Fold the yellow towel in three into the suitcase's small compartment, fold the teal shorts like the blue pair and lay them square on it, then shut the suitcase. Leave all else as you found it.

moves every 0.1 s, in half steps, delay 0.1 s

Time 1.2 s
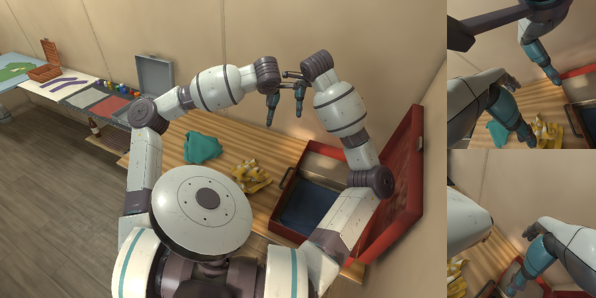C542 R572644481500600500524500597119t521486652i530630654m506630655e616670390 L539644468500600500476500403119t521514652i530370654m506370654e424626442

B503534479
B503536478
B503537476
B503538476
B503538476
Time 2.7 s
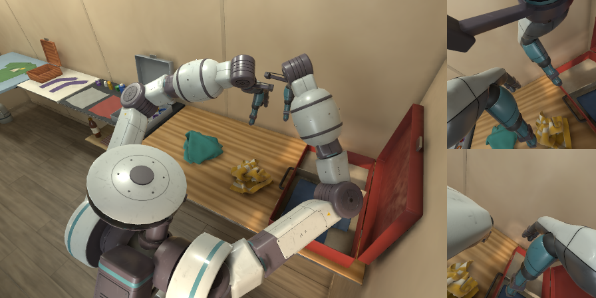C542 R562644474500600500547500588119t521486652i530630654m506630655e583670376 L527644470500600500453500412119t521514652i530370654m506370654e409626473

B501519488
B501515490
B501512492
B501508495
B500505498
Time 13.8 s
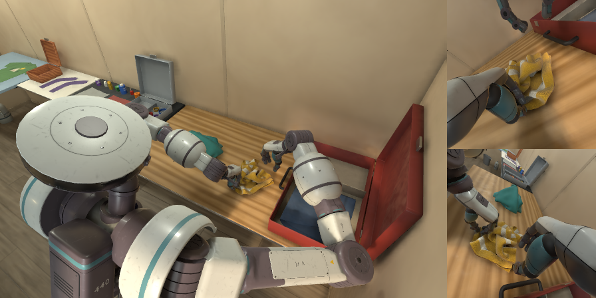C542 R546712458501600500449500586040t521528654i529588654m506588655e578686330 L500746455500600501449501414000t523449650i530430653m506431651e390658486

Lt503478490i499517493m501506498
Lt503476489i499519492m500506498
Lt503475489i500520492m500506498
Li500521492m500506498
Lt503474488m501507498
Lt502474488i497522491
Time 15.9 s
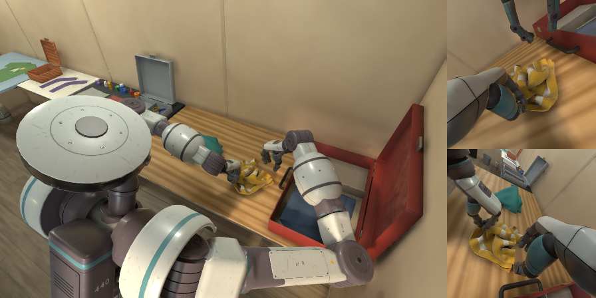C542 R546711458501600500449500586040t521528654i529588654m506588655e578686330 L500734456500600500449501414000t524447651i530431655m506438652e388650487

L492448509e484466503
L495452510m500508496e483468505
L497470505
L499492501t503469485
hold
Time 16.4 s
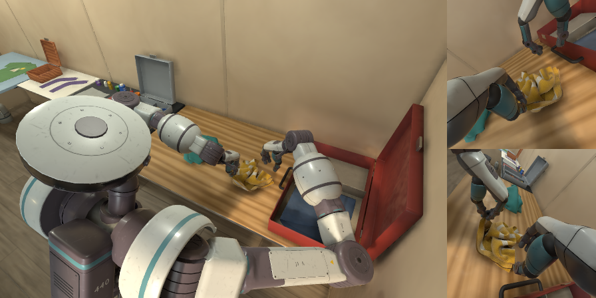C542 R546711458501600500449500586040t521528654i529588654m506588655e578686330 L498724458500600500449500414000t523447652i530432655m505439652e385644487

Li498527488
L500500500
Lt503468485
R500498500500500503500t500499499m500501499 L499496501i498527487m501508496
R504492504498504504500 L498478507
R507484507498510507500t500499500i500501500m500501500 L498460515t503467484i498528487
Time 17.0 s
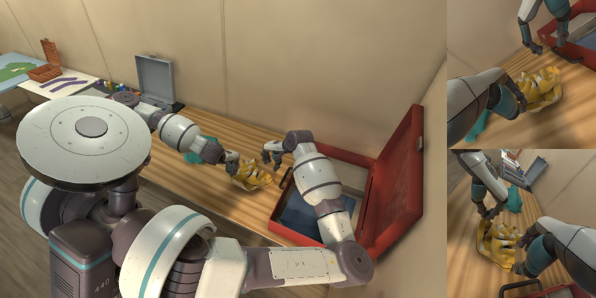C542 R546711459499600499450500587040t521528653i529588654m506589654e578686330 L498722458500600500449500414000t523447652i531432656m505439652e384643488

R506478510498512510500 L498450518m502508496e483468502
R506480510497512511500t500499500m500501500 L496450520e480464502
R509480510495512510500 L495448518e483466499
R509480510497512508500t500499500i500501500m500501500 L498448518m500509495e482470500
R506482510498512510500 L498450518m500509495e482474500
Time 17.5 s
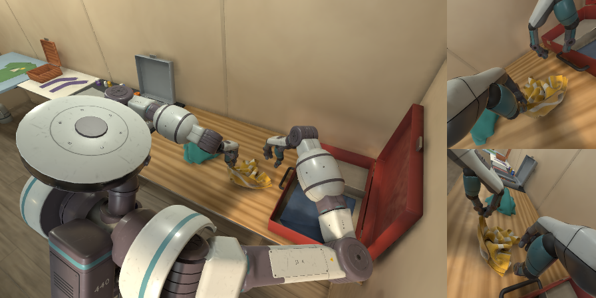C542 R548705461490599497460499592043t521526653i530589654m506590654e578684333 L497708463500600500449500414000t523447652i530432656m506439653e380634488

R506482510498512510500t500499500i500501500m500501500 L496452520e483472499
R508480509497512508500 L496448520e485472498
R508480509497512508500t500499500i500501500m500501500 L496448517e485472498
R508480512498512510500 L496450517e485474498
R508480509497512511500t500499500i500501500m500501500 L498452518e485476498
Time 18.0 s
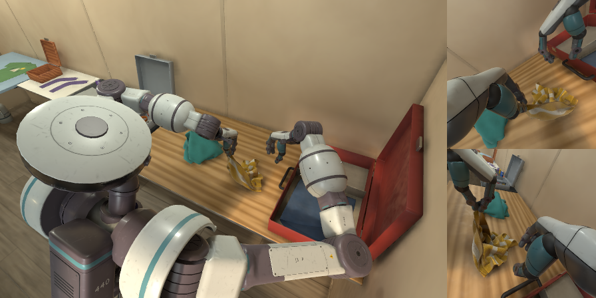C542 R549700464481598496470498595045t521525653i530591654m506591654e578684335 L496696468500600500449500414000t523447652i530432656m505439653e375627487

R508480509495512510500 L497448521e488470495
R509480510497512508500t500498500i500501500m500501500 L496450520
R508482509498512510500m500501500 L496450517
R508482509498512510500i500501500m500501500 L496450517
R506480510497512508500i500501500m500501500 L498448518
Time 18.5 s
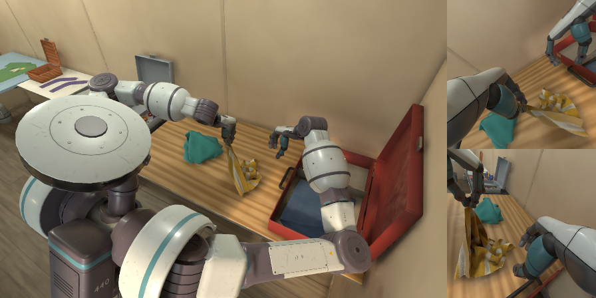C542 R551695466471596495481499598048t521524653i530592654m506592654e578682337 L495682473500600500449500414000t523447652i530432656m505439653e371620486

R506480510497512508500 L499450520e489474494
R507484507499512511500 L500450521e488472495
R505488506501512513500t500499500i500501500m500501500 L502450523e493480495
R505488506504512513500 L503450524e498478494
R505494506504510513500 L504454523e496480496
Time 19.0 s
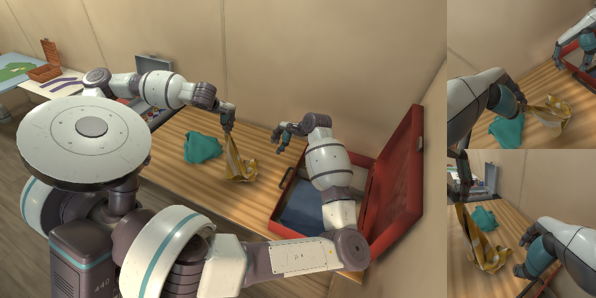C542 R552690469461592498493499600050t521523653i530593654m506593654e578682338 L495668479500600500449500414000t523447652i530432656m505439653e369614485

R505490506504510513500 L506448524e500478494
R504490507502512514500 L504450523e500478494
R504490507501512513500 L503452524
R504490504502510511500 L503452524
R504490504504510513500 L504452526
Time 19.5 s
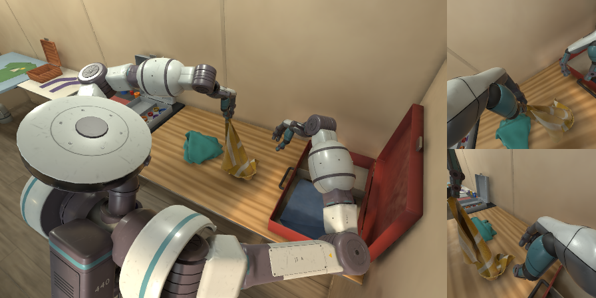C542 R553687471450586504503497600050t521523653i530594654m506594654e577684336 L496655485500600500449500414000t523447652i530432656m505439653e369609483

R505492506502512514500t501499500i500501500m500501500 L504450526
R505492506502512514500 L504450523e502476493
R505490506502512514500t500499500 L504450523
R502490506504512513500 L504450523
R502490506502510511500t500499500i500501500 L503450524
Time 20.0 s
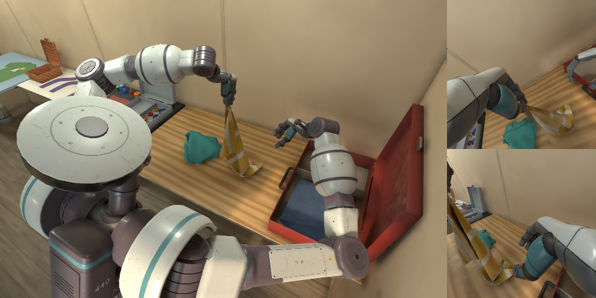C542 R554684473440579512515496599052t521522653i530594654m506595654e577686334 L497641492500600500449500414000t523447652i530432656m505439653e370604482

R504492504501510513500 L504452523
R505490506502512514500t500499500m500501500 L506452524e509476492
R504492507504512513500 L504452526
R502490506504512513500 L503450524
R503490503502510514500e501502489 L503452524
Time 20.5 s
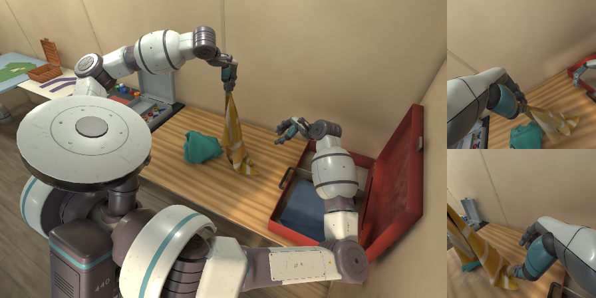C542 R555681475432570521526497596054t521521653i530595654m506596655e576688332 L498626500500600500449500414000t523447652i530432656m505439653e372599480

R504490504502510514500t500499500 L504450523
R504492507502512511500 L504450523
R502492506502512511500 L504452523
R502490506502510514500 L503450524e513478491
R502492506502510514500 L503454521e513478491
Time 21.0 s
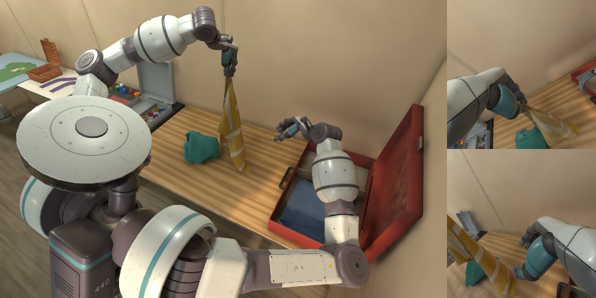C542 R555678477426561529535499594054t521520653i530595654m506596655e576689330 L499614506500600500449500414000t523447652i530432656m505439653e376594478

L504470513e507486493
R501498499501502501500
R500498500
hold
hold
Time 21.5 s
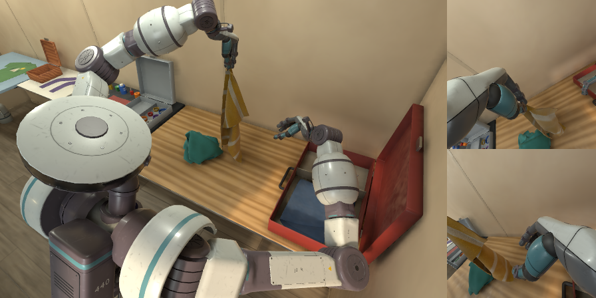C542 R555677478425557532539500592054t521520653i530595654m506596655e576690329 L500609508500600500449500414000t523447652i530432656m505439653e377592477

hold
hold
hold
hold
hold
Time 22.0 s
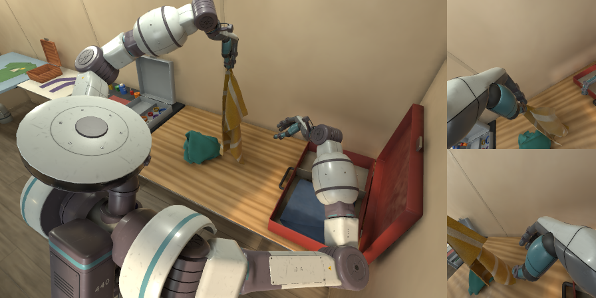C542 R555677478425557532539500592054t521520653i530595654m506596655e576690329 L500609508500600500449500414000t523447652i530432656m505439653e377592477

hold
hold
hold
hold
hold
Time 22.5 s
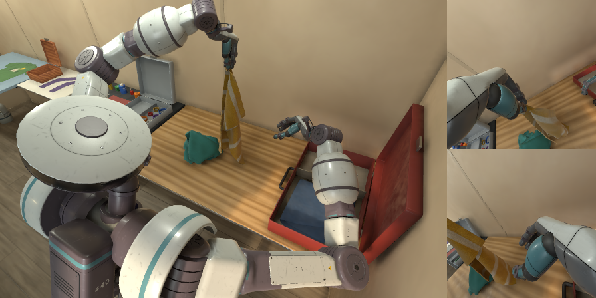C542 R555677478425557532539500592054t521520653i530595654m506596655e576690329 L500609508500600500449500414000t523447652i530432656m505439653e377592477

hold
hold
hold
hold
hold
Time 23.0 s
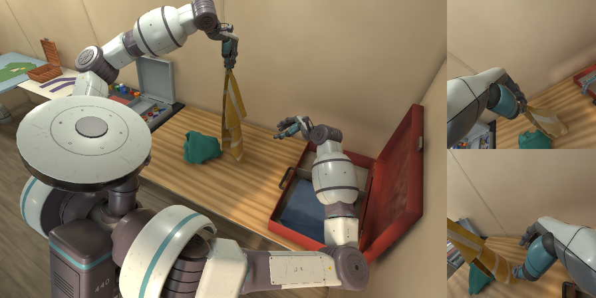C542 R555677478425557532539500592054t521520653i530595654m506596655e576690329 L500609508500600500449500414000t523447652i530432656m505439653e377592477

hold
hold
hold
hold
hold
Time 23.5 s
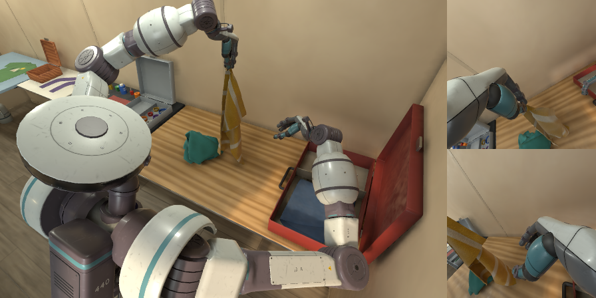C542 R555677478425557532539500592054t521520653i530595654m506596655e576690329 L500609508500600500449500414000t523447652i530432656m505439653e377592477

hold
hold
hold
hold
hold
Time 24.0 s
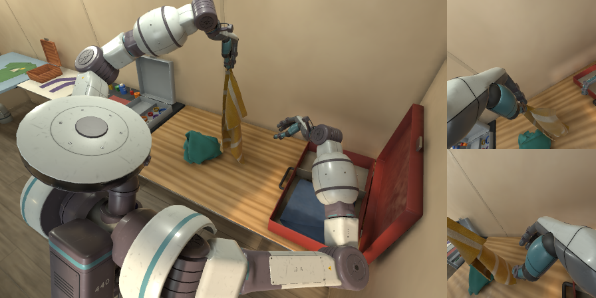C542 R555677478425557532539500592054t521520653i530595654m506596655e576690329 L500609508500600500449500414000t523447652i530432656m505439653e377592477

hold
hold
hold
hold
hold
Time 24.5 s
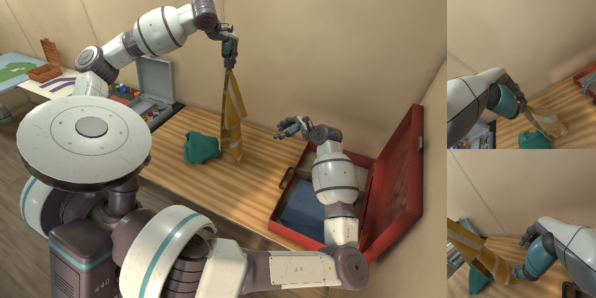C542 R555677478425557532539500592054t521520653i530595654m506596655e576690329 L500609508500600500449500414000t523447652i530432656m505439653e377592477

hold
hold
hold
hold
hold
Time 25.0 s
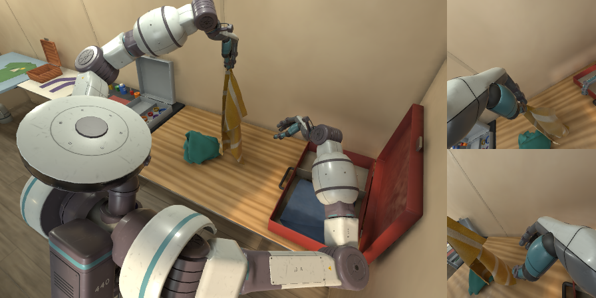C542 R555677478425557532539500592054t521520653i530595654m506596655e576690329 L500609508500600500449500414000t523447652i530432656m505439653e377592477

hold
hold
hold
hold
hold
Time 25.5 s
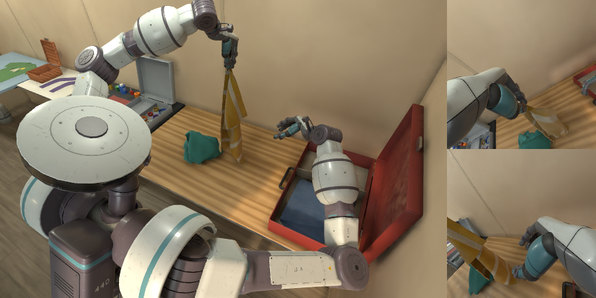C542 R555677478425557532539500592054t521520653i530595654m506596655e576690329 L500609508500600500449500414000t523447652i530432656m505439653e377592477

hold
hold
hold
hold
hold
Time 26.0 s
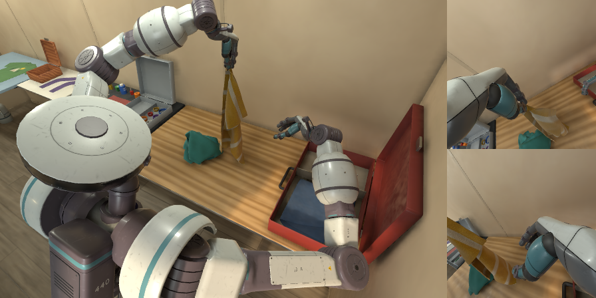C542 R555677478425557532539500592054t521520653i530595654m506596655e576690329 L500609508500600500449500414000t523447652i530432656m505439653e377592477

hold
hold
hold
hold
hold
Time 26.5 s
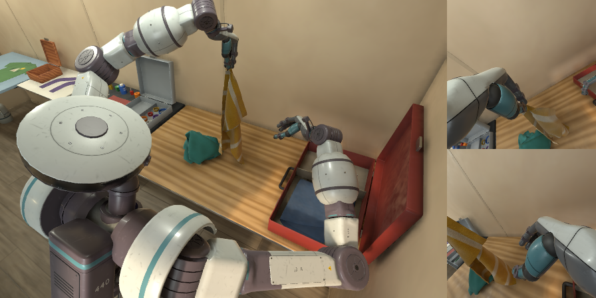C542 R555677478425557532539500592054t521520653i530595654m506596655e576690329 L500609508500600500449500414000t523447652i530432656m505439653e377592477

hold
hold
hold
hold
hold
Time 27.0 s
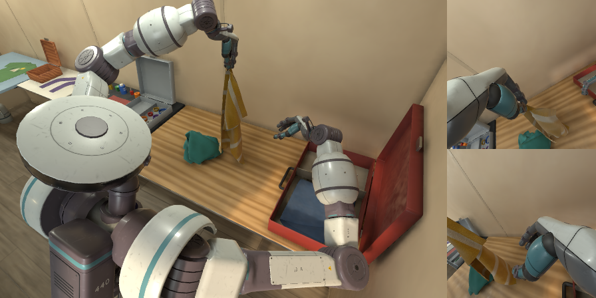C542 R555677478425557532539500592054t521520653i530595654m506596655e576690329 L500609508500600500449500414000t523447652i530432656m505439653e377592477

hold
hold
hold
R486492523500490503500
R470484545501478507500
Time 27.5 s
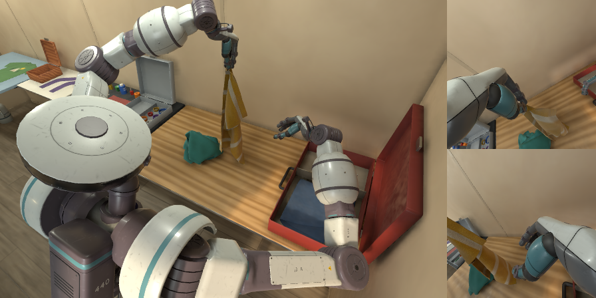C542 R553675480422556528534500594055t521520653i530595654m506596655e575690332 L500609507500600500449500414000t523447652i530432656m505439653e377592477

R463480557501472507500
R466480558501472507500
R466478555501472507500 L499500501
R466478552501472507500
R463478552500472508500
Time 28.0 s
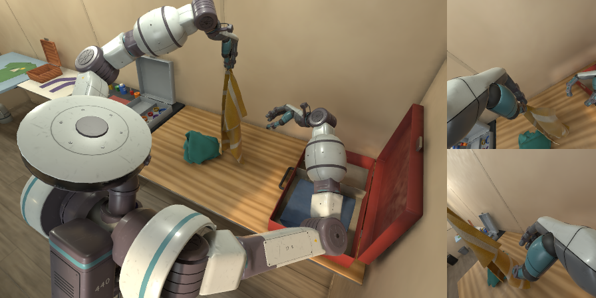C542 R544670493414550508510501600055t521520653i530595654m506596655e568688359 L500609508500600500449500414000t523447652i530432656m505439653e377592477

R464480553501472507500
R464480556501472507500
R464480556501474507500
R463478555501474507500
R466480549500474506500
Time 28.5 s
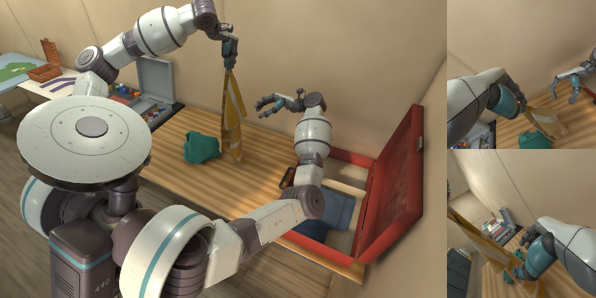C542 R534664507411544485483500599055t521520653i530595654m506596655e556678387 L500609508500600500449500414000t523447652i530432656m505439653e377592477

R478486530500484503500
R492496509
hold
hold
hold
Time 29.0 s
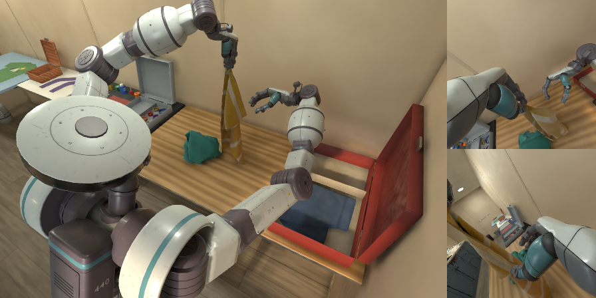C542 R531662510412542478476500597055t521520653i530595654m506596655e551673394 L500609508500600500449500414000t523447652i530432656m505439653e377592477

hold
R497500503
hold
R500500500
hold
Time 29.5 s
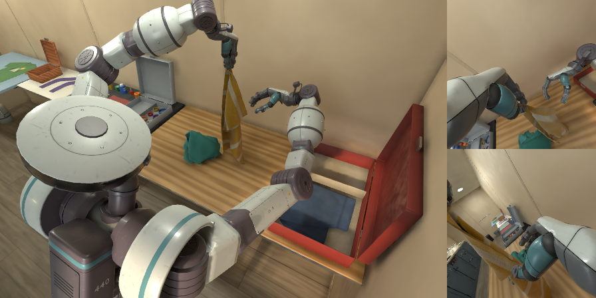C542 R531663510412542478476500597055t521520653i530595654m506596655e551673394 L499609508500600500449500414000t523447652i530432656m505439653e377592477

hold
hold
hold
hold
hold
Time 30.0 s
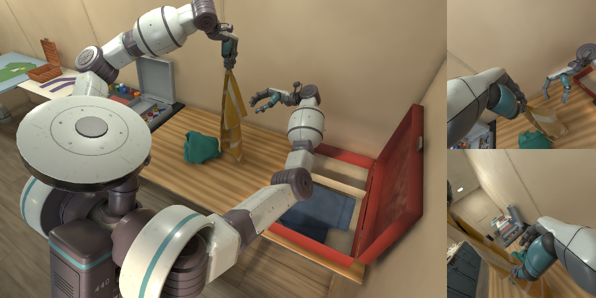C542 R531663510412542478476500597055t521520653i530595654m506596655e551673394 L499609508500600500449500414000t523447652i530432656m505439653e377592477

hold
hold
hold
hold
hold
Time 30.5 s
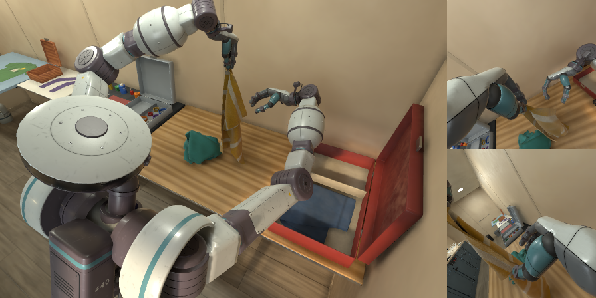C542 R531663510412542478476500597055t521520653i530595654m506596655e551673394 L499609508500600500449500414000t523447652i530432656m505439653e377592477

hold
hold
hold
hold
hold
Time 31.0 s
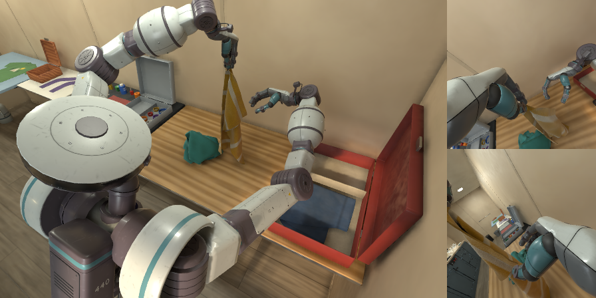C542 R531663510412542478476500597055t521520653i530595654m506596655e551673394 L499609508500600500449500414000t523447652i530432656m505439653e377592477

hold
hold
hold
hold
hold
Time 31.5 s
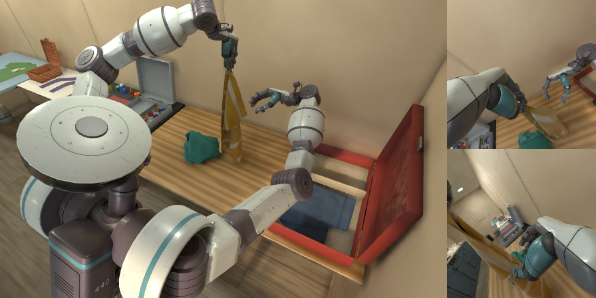C542 R531663510412542478476500597055t521520653i530595654m506596655e551673394 L499609508500600500449500414000t523447652i530432656m505439653e377592477

hold
hold
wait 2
R495504497t500504500i500497500m500496500
R489506494t501507500i500496500m500498500e508508488
R488508492t500501500i500499500
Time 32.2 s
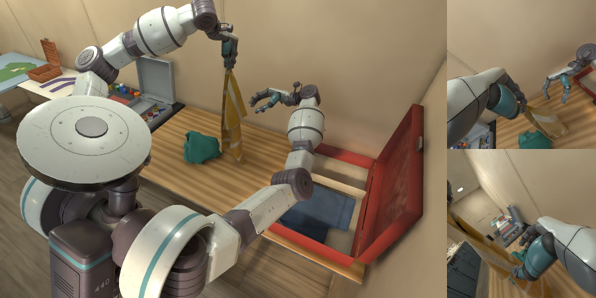C542 R529663510412543478476500597049t522524653i530593654m506593655e552674393 L499609508500600500449500414000t523447652i530432656m505439653e377592477

R489506491t500502500i500498500m500497500
R489508491t500503500i500496500m500495500
R489506491t500506500m500495500
R483508493t500504500i500496500m500495500
R478512493t500504500i500496500m500495500
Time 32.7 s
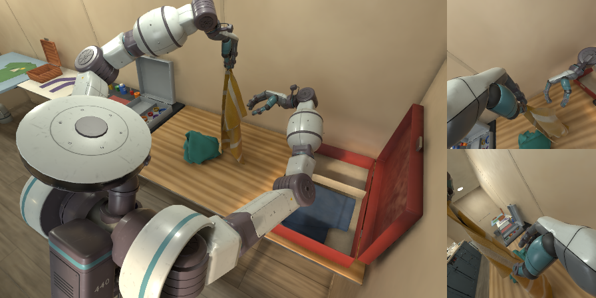C542 R527665508412543478476500597040t522528653i530589654m506588654e553678390 L499609508500600500449500414000t523447652i530432656m505439653e377592477

R476512494t500503500i500496500m500496500
R476510494t500501500i500499500m500499500
R476510494t500508498i500495499m500497499
R479510495t499500500i500499500m500499500
R487506498t500501500
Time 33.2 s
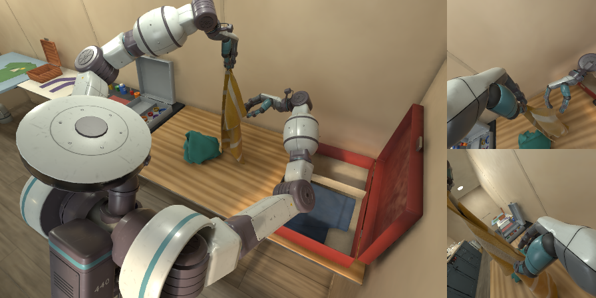C542 R520668506412543478476500597028t522534652i530582654m506583654e553683387 L499609508500600500449500414000t523447652i530432656m505439653e377592477

R496504498t500507499i500496499m500497499
Rt500499500i500501500m500499500
Rt500498501i500501501m500501501
Rm500502501
hold
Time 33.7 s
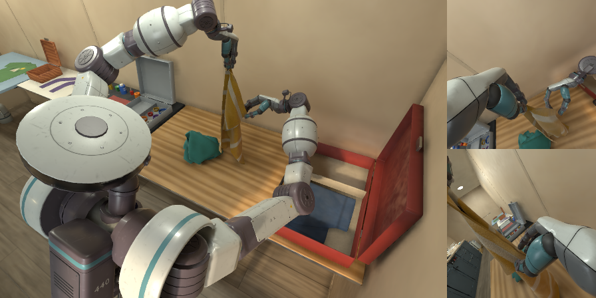C542 R519669505412542478476500597029t521533653i530583655m506582655e553684387 L499609508500600500449500414000t523447652i530432656m505439653e377592477

R500498500
R503498500
hold
hold
hold
